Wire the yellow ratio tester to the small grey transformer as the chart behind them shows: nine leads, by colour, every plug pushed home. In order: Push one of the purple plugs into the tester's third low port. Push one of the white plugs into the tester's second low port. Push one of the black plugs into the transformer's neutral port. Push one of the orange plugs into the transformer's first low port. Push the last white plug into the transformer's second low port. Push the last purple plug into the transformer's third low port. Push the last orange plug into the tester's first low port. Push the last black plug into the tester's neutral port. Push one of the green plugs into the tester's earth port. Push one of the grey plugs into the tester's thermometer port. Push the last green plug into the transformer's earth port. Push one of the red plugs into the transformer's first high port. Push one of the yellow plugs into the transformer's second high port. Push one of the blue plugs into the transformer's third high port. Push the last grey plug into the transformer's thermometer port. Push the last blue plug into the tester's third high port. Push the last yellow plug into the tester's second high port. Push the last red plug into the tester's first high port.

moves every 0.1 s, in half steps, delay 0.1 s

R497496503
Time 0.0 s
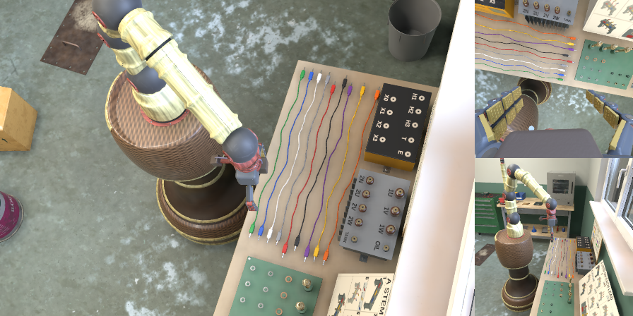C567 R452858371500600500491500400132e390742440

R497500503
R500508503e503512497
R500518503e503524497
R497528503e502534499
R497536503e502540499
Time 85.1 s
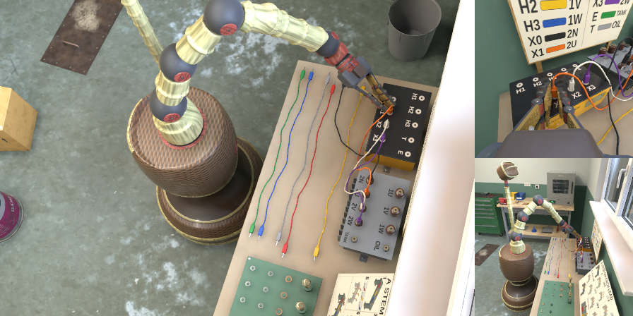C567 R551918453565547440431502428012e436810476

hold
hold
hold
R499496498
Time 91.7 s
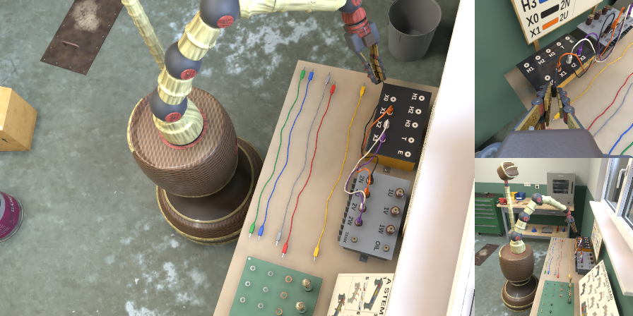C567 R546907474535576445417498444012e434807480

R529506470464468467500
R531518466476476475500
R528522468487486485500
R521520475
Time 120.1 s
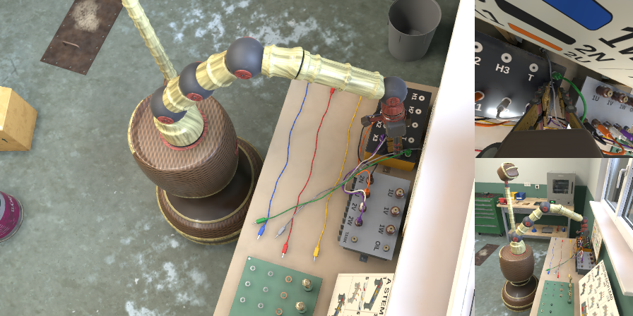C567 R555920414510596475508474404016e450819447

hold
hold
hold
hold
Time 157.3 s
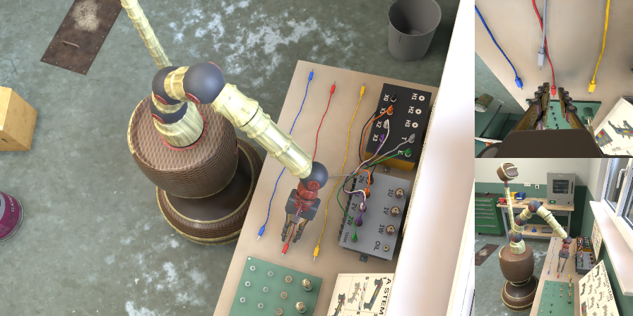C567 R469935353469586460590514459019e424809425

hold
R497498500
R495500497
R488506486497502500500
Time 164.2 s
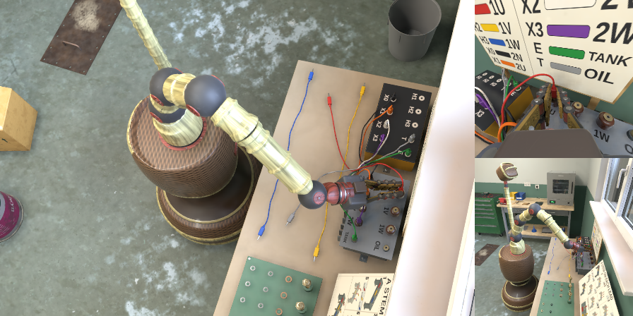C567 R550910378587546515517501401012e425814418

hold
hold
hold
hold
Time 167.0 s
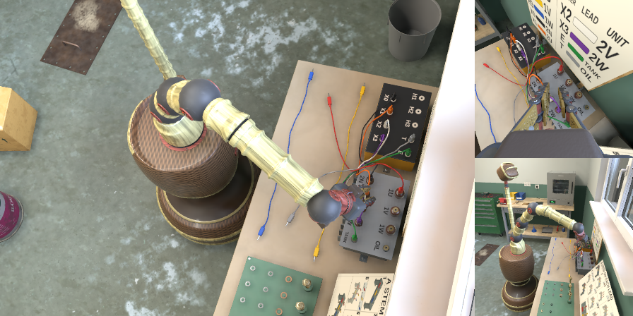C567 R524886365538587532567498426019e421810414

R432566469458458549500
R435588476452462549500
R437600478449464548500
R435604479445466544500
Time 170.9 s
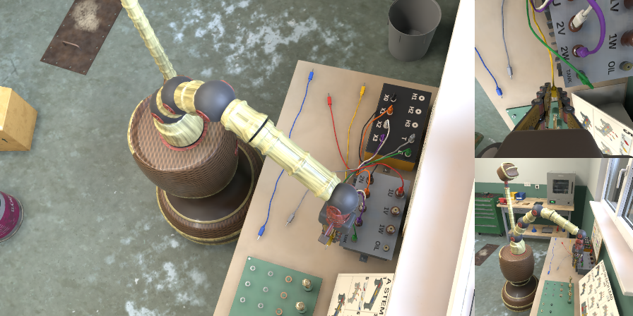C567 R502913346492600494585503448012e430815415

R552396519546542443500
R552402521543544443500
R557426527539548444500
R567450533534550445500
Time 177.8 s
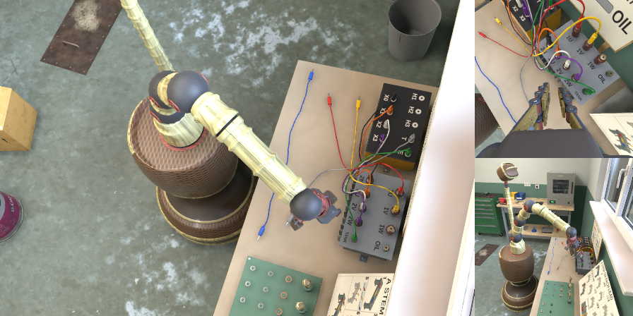C567 R500904365520595522564504423019e415806419

R385550516463466547500
R384552517461464544500
R381554517458466541500
R382556516456468537500
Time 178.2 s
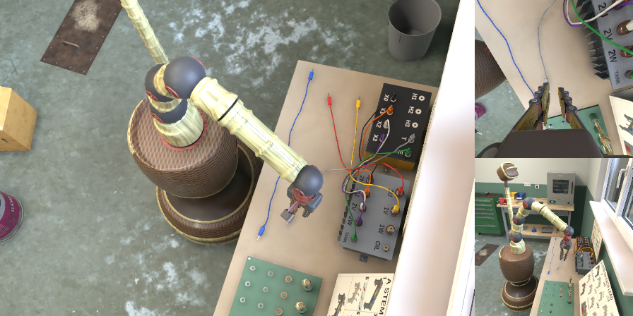C567 R476916367485599496579510439019e412802428

R395558513461472531500
R417560507471476522500
R443554501482484513500
R466542497490494506500
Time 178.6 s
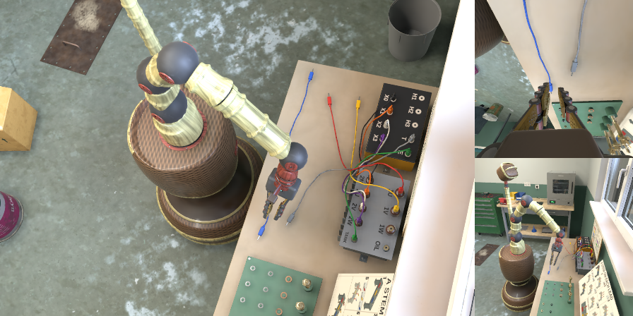C567 R454929369468588465588513454019e409800436

R485524497
R493510501
R496502501
hold
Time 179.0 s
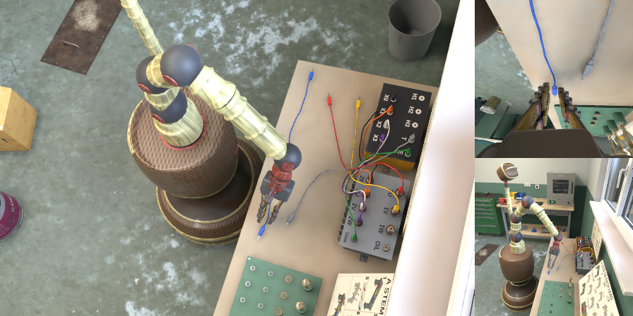C567 R450935369467586460588514455019e410802436

hold
hold
R499498498
R495502494500498500500
R491508484
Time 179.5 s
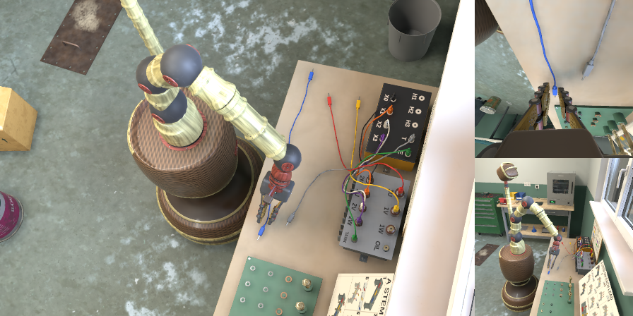C567 R450936368467586460589514456019e411802435

R485512476
R485516479
R488518486500498500481
R495514494
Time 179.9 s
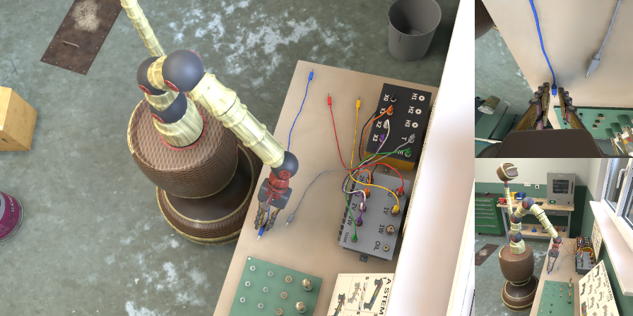C567 R447940364467586461589514456019e411804432

R497506500
hold
hold
hold
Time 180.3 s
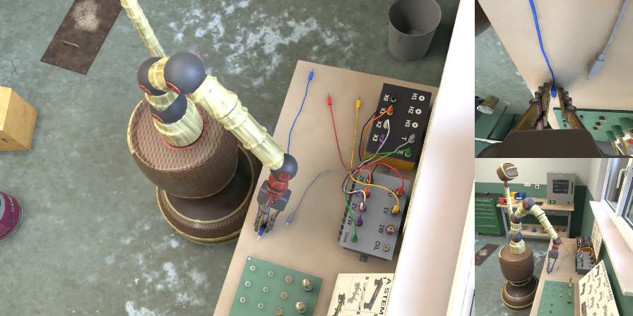C567 R446941363467586460589514457016e412804431

hold
hold
hold
R498496501
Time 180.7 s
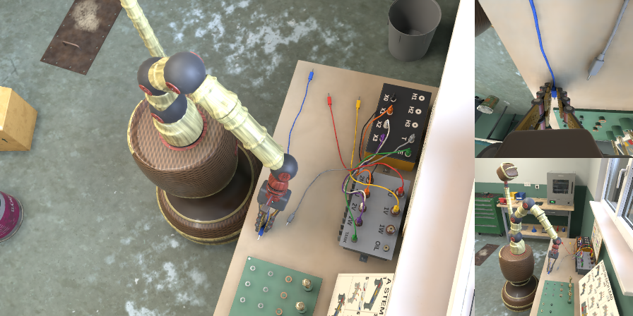C567 R447941363467586460589514457012e412805431

R500492500
R504478499502502499500
R513460497503504497500
R535442494511512491500
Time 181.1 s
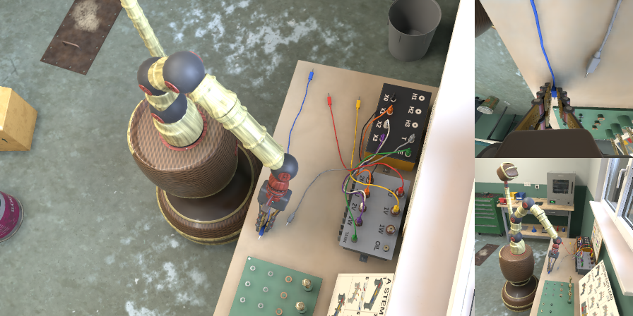C567 R448939363468586461589514456012e412804432

R559432489520522483500
R585428483531532474500
R603430479536536465500
R610432478536538459500
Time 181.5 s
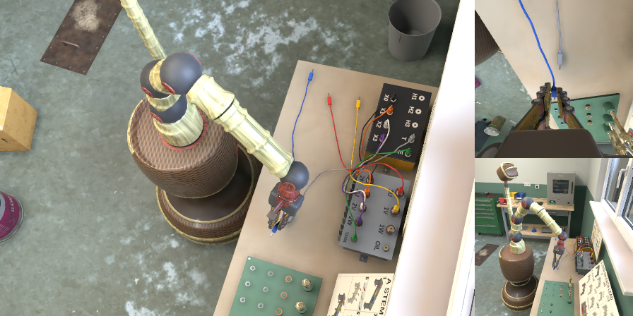C567 R462924360476595482581509442012e411802429

R608432479535540455500
R605432482534540450500
R604434483531538447500
R602436484527538445500
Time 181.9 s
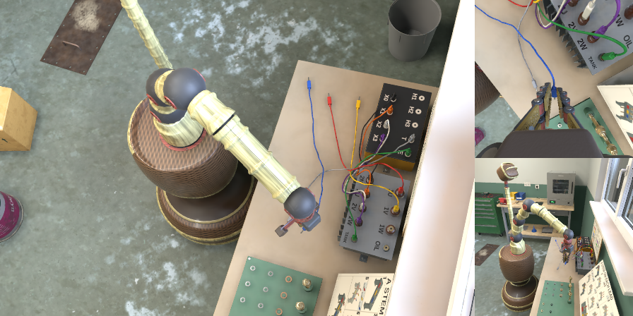C567 R486910355507599509563502423012e412805420

R602438487524540445500
R600440488523540444500
R600442491520542444500
R600450491517542443500
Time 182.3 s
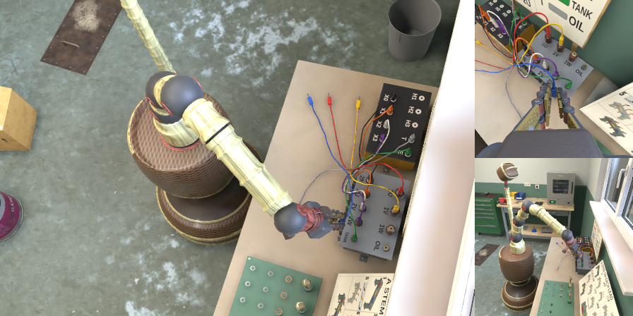C567 R508898352549585518539498408012e411806415

R600462494513542444500
R595482495511540448500
R585504499509536458500
R565530500507526471500
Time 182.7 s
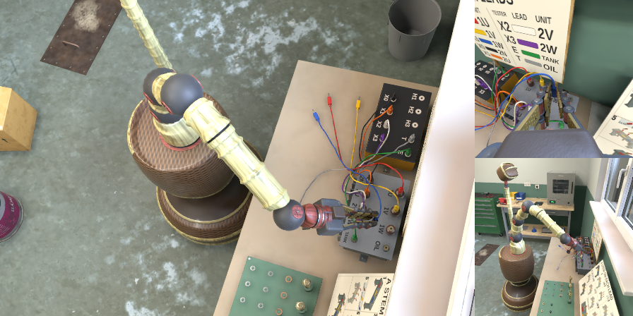C567 R530892351580559507509498400012e411806417

R547544500501516483500
R530542501501508492500
R515532503
R505518503
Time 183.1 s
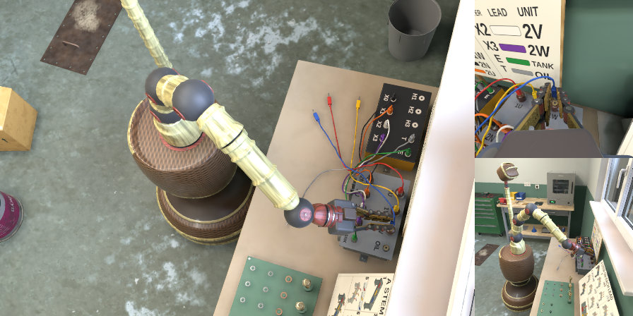C567 R540900350587550499499500400012e416812415

R501508504
hold
hold
Re509500489
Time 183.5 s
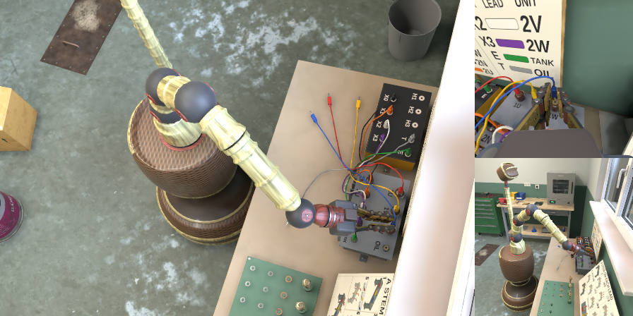C567 R541903351587550499499500400012e418813414

R498496501
hold
hold
hold
hold
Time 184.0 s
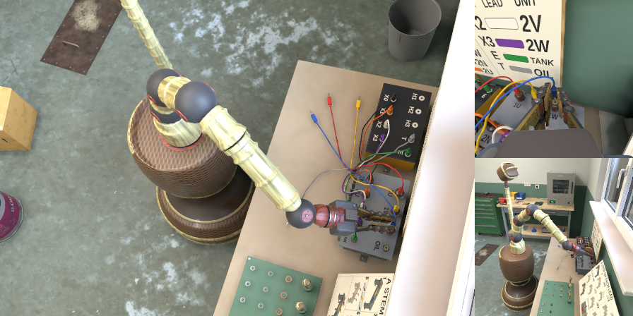C567 R541903351587550499499500400012e418813414

hold
R496500501502500499500
R493504501
R494506500502500499500
R496506501
R498508501
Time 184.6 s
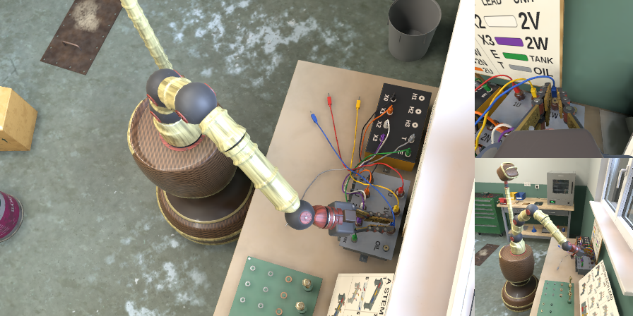C567 R540904350587550500499501400012e418813413

R498508501
R498508501
R497508503
R497510503
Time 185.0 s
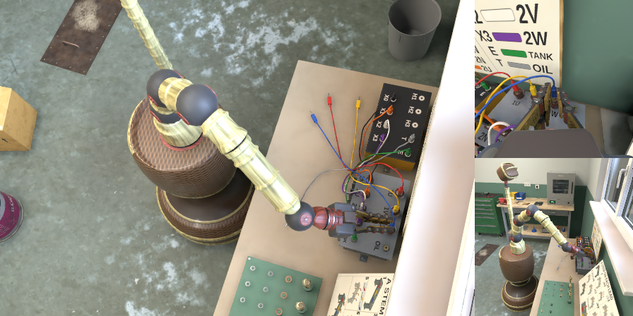C567 R540906350587549500499501400012e419814413

R498514501
R498516501
R498514501
R497516503
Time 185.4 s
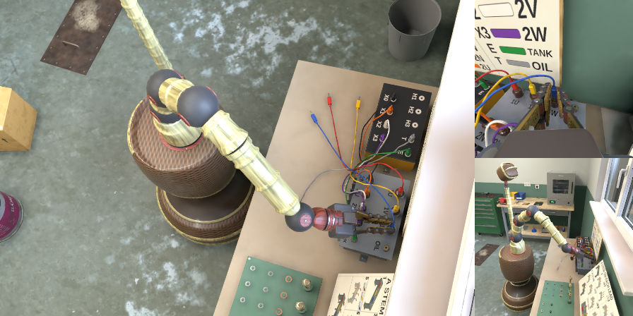C567 R540908350587549500499501400012e419815412

R497520503
R500524503
R500528503
R500526503
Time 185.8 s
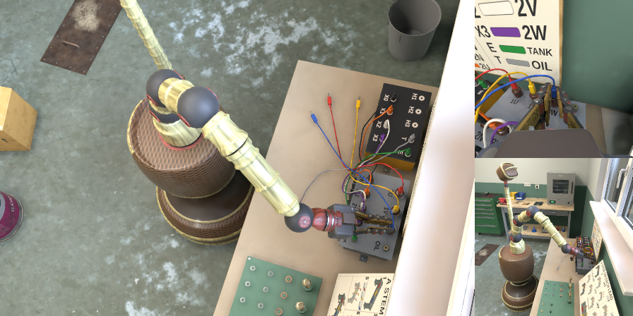C567 R540909350588548500499501400012e420816411

R498528504
R498530504
R498498501501500504500
hold
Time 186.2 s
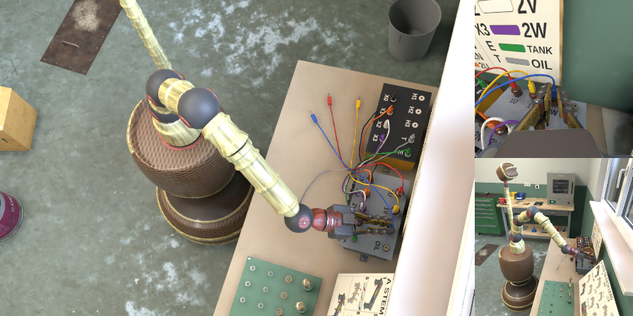C567 R540910350588547500499501400012e420817411

hold
hold
hold
hold
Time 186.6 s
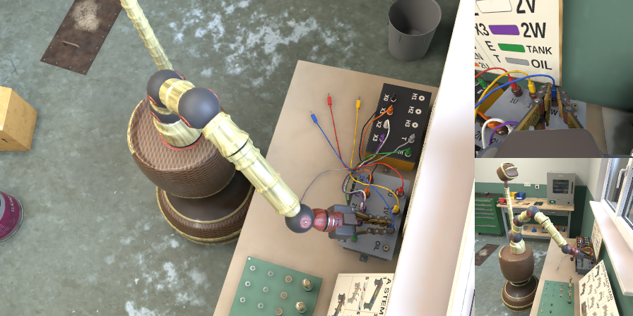C567 R540909350587548500500501400012e420816411

R497496503500500500500
hold
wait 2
R497496503500500500510
R497496503500500500507
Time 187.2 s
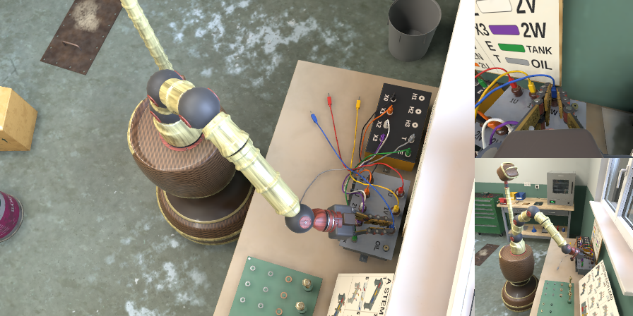C567 R540909350588548500500501400012e419816411

hold
hold
hold
hold
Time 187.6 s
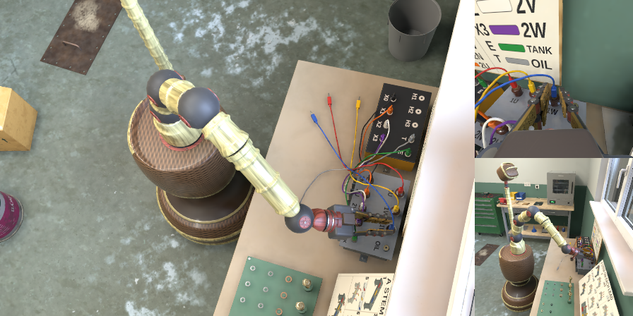C567 R540909350588548500500501400021e419816411

hold
R497496503500500503500
R494492502
R486480502500498503500
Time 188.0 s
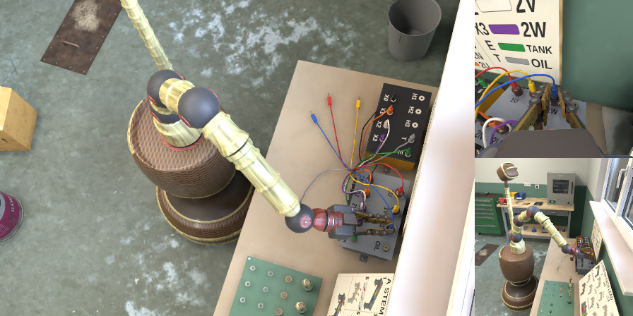C567 R540909350587549500500501400019e419816412

R474462501499490508500
R465434498499476517500
R459422501498462528500
R450438506497452539500
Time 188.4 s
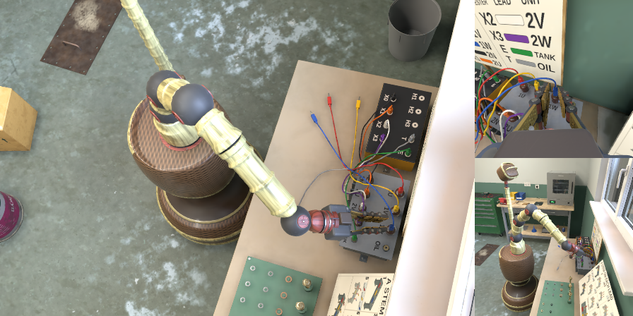C567 R534900350582557510512501401019e416812412

R442466515493446551500
R427504528488444557500
R414536541482444562500
R408556552475448566500
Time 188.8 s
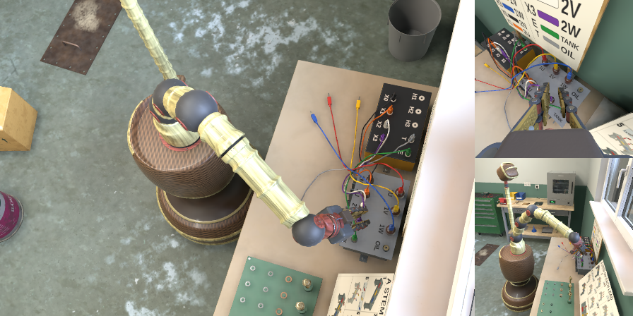C567 R520897354546583531548506412019e419813408

R404562557467450567500
R401566560461454565500
R398570563452456561500
R397572564446458557500
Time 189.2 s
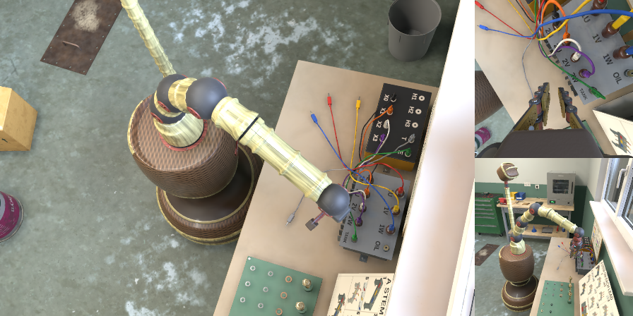C567 R500911366493599514571514431019e425812416

R400572561444462548500
R414572547452470536500
R432568531463478524500
R455556515478488514500
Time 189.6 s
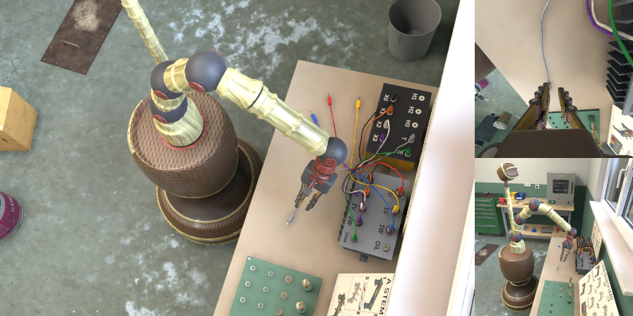C567 R480927376465590472582514444019e425808433

R474540504491494505500
R489520499498498501500
R494506500
hold
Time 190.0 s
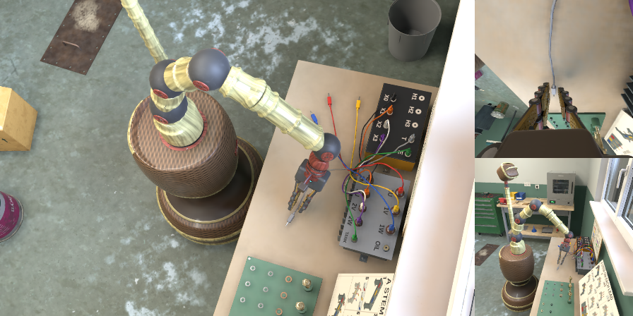C567 R476935377463586464583514447019e427809435

hold
hold
R497500500
R493502495
R487508488500502500500
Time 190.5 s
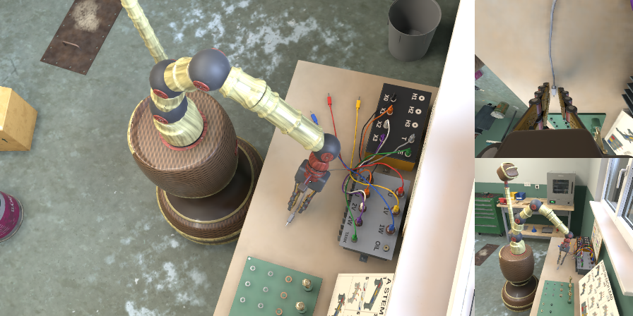C567 R475936377463586465583514447019e427810435

R482514481498504501500
R484520485
R488518489500502500481
R492512496
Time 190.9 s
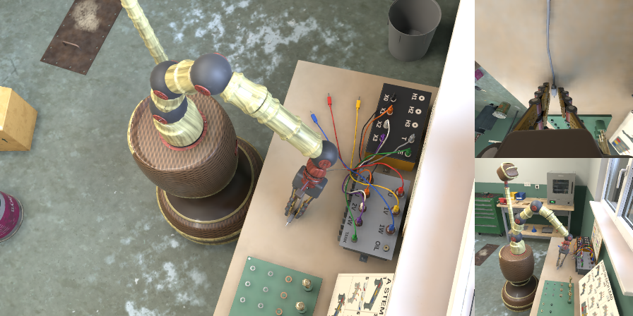C567 R472940373462586465582514445019e428811432

R494504500
hold
R498498501
hold
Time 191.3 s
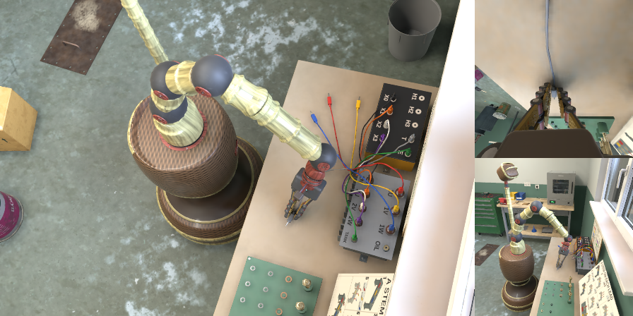C567 R472941373462586465582514445013e429812431

hold
hold
hold
R498496501
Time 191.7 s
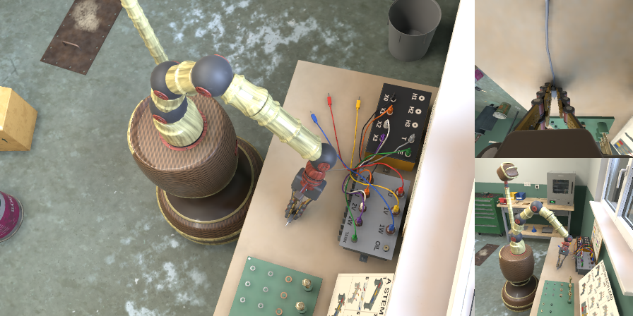C567 R472941373462586465582514445012e429812431

R498492501
R502478499502500499500
R510460494505504496500
R527440482514512491500
R546424471525520484500
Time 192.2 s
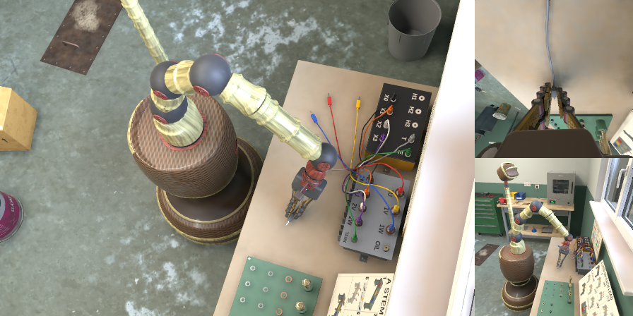C567 R473937372462587467582514444012e427810432

R565416456538528473500
R577412445546536464500
R580414440548538457500
R579416441544538450500
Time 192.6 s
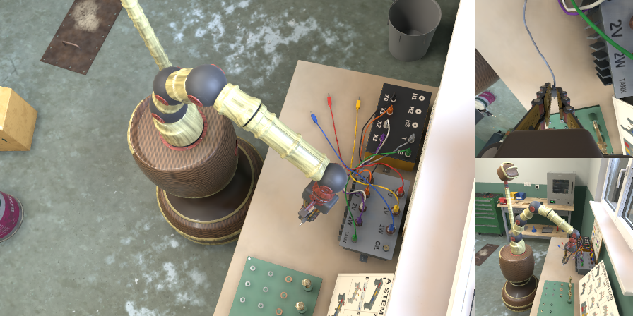C567 R486920364475597497572516432012e425811422

R575416447539540444500
R572418449533540440500
R574428451528542437500
R576444451524542435500
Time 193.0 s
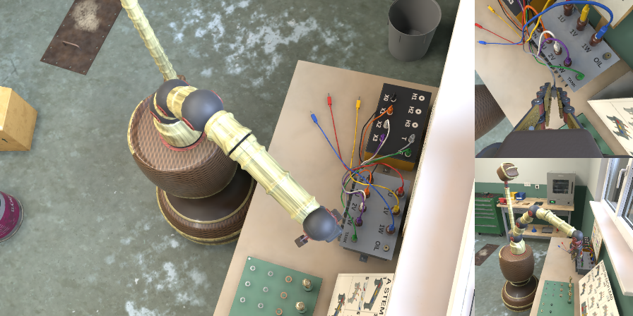C567 R503903351517595527556513418012e421814408

R582464454517544433500
R583486456513546434500
R578506463506544442500
R571524469503538451500
